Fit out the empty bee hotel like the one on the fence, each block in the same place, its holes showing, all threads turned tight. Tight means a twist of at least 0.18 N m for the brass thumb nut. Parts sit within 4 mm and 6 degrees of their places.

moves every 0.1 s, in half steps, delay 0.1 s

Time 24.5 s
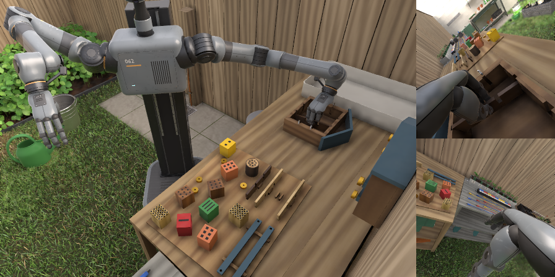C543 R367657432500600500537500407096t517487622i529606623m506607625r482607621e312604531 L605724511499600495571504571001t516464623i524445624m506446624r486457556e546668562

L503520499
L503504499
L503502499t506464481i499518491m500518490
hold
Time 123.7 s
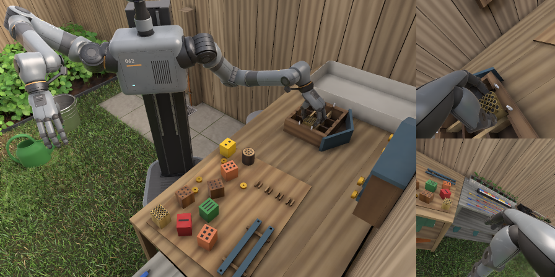C543 R368657431500600500537500407096t517487622i529606623m506607625r482607621e312604531 L600717504499600501426498567041t517481624i526424624m506424624r486457556e514698568

L500510500498500499500
L500510500
L500510500
L500510500
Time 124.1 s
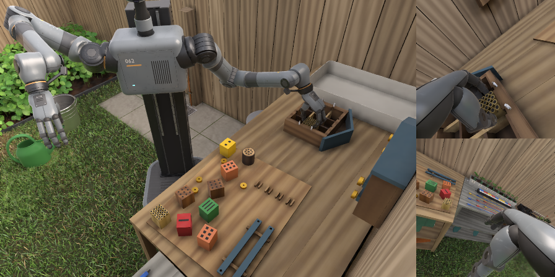C543 R368657432500600500537500407096t517487622i529606623m506607625r482607621e312604531 L600719504499600500426499567041t517481624i526424624m506424624r486457556e513698568

L500510500
L500508500
hold
hold
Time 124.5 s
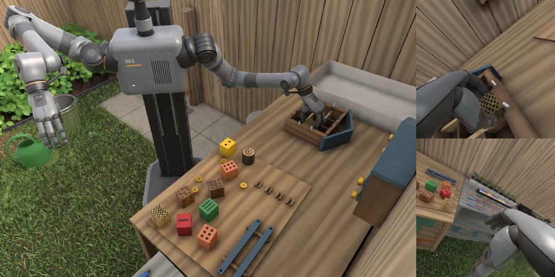C543 R368657432500600500537500407096t517487622i529606623m506607625r482607621e312604531 L600721504499600500426499567041t517481624i526424624m506424624r486457556e513699568

hold
Lt503472493i499515497m500514496
Lt501492499i500504500m500504499
Lt500501500i500499500m500499500
Lt500501500i500499500m500499500
Lt500501500i500498500m500498500
Lt500501500i500498500m500498500
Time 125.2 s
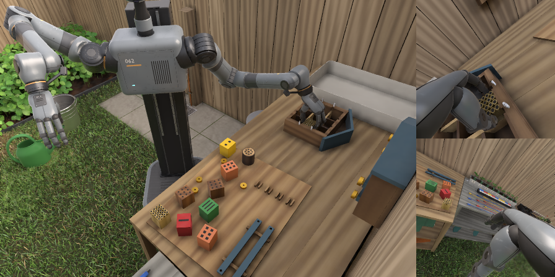C543 R368657431500600500537500407096t517487622i529606623m506607625r482607621e312604531 L600721504499600500426499567046t517484624i526422625m506422625r486457556e513699568

Lt500507500i501494500m500494500r500501502
Lt500510500i501492500m500492500r500501505
Lt500507500i501495500m500495500r500501505
Lt500502500i500499500m500499500r500501505
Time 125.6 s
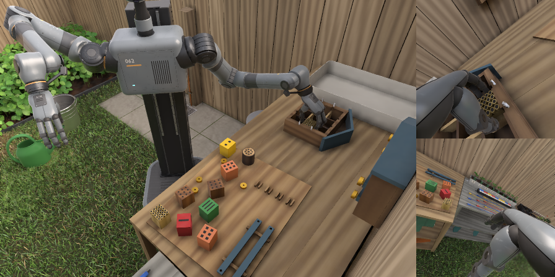C543 R368657431500600500537500407096t517487622i529606623m506607625r482607621e312604531 L600721504499600500426499567061t517492624i527415625m506415625r487459561e513699568

Lr500501505
L500498500t500499500r500501505
L500494500
L498480499
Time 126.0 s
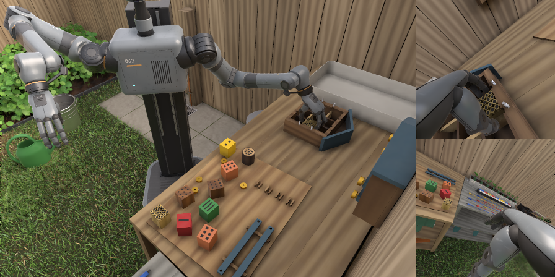C543 R368657431500600500537500407096t517487622i529606623m506607625r482607621e312604531 L600720504499600500426499567060t517492624i527415625m506416625r487460566e513699568

L494466495500502500500
L482450486500512500500
L468442474500522500500
L450454458500530500500
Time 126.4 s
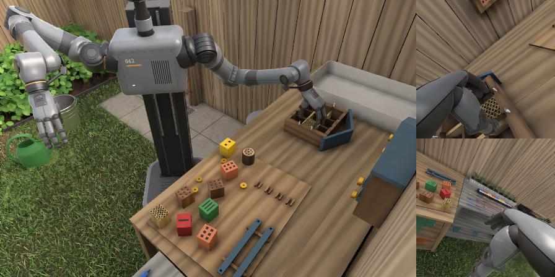C543 R368657431500600500537500407096t517487622i529606623m506607625r482607621e312604531 L597712502499600500430499571060t517492624i527415625m506416625r487460567e515697569

L432472444502536501500
L425486436502538501500
L425496436499538502500
L423500435499538502500
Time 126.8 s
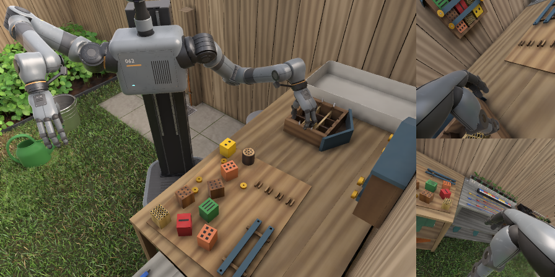C543 R368657431500600500537500407096t517487622i529606623m506607625r482607621e312604531 L581707488499600501454499589060t517492624i527415625m506416625r487460567e518696568

L422500434500538500500
L422500434500536500500
L423500435499536502500
L426500434497536501500
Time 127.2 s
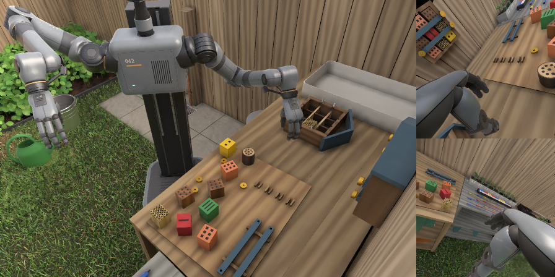C543 R368657432500600500537500407096t517487622i529606623m506607625r482607621e312604531 L564707473500600501480498598060t517492624i527415625m506416625r487460567e521696565

L425500436497538501500e520506466
L423500435500538500500e524506458
L423500435500538500500
L425498436500536500500
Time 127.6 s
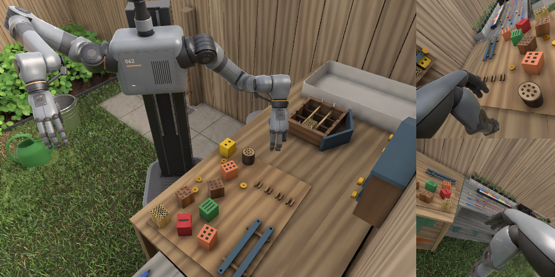C543 R368657432500600500537500407096t517487622i529606623m506607625r482607621e312604531 L548707458500600501509499600060t517492624i527415625m506416625r487460567e526697556

L425500436499536502500
L425500436499536502500
L426500434500538500500
L426498434500538500500
